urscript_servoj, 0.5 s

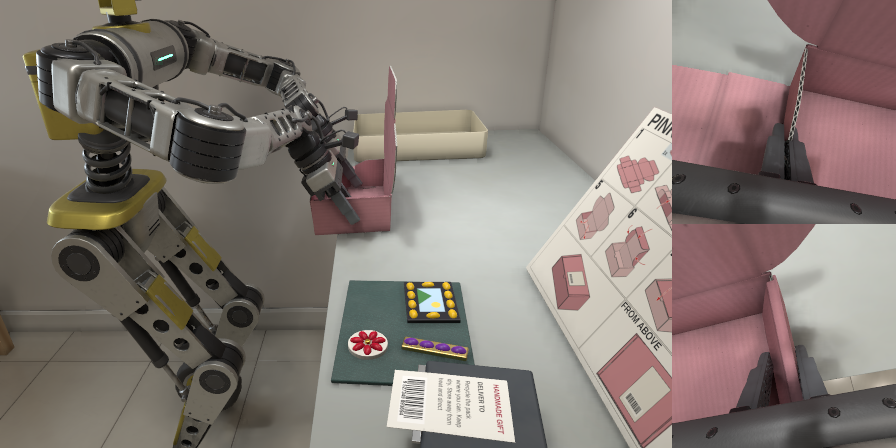R joints 75 34 -97 113 42 -77 86, 466 -94 819, 50 1 -86, 1 -100 0, 27. L joints 62 39 -86 115 31 -80 81, 467 121 803, 55 1 -83, 1 -100 0, 3. Torso joints 366. Base. Camera 511 -977 1230, -8 89 -44, 100 6 -6
servoj([1.3092, 0.5956, -1.6941, 1.9709, 0.7287, -1.3469, 1.5061]) # right
rq_move(193) # right
servoj([1.0734, 0.6788, -1.5067, 2.0014, 0.5370, -1.3883, 1.4090]) # left
rq_move(249) # left
set_torso([0.366])
set_base([0.000, 0.000, 0.0000])

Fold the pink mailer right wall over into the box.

servoj([1.3128, 0.6323, -1.6883, 1.9874, 0.7405, -1.3409, 1.4901]) # right
rq_move(225) # right
servoj([1.0698, 0.6796, -1.5104, 2.0035, 0.5303, -1.3812, 1.4093]) # left
rq_move(254) # left
set_base([0.000, 0.000, -0.0001])
